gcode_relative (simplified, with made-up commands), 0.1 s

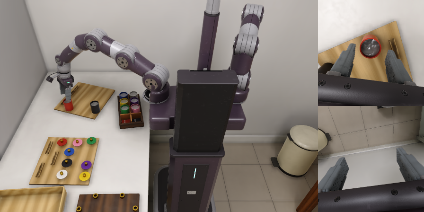R 309 -273 112, 0 0 -100, 0 100 0, 94. L 229 701 115, -12 13 -98, 78 63 -1, 59. Base. Camera -930 191 1072, 74 -1 -67, -1 -100 1

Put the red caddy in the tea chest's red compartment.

T2 G91 G1 X0.8 Y0.6 Z-7.0
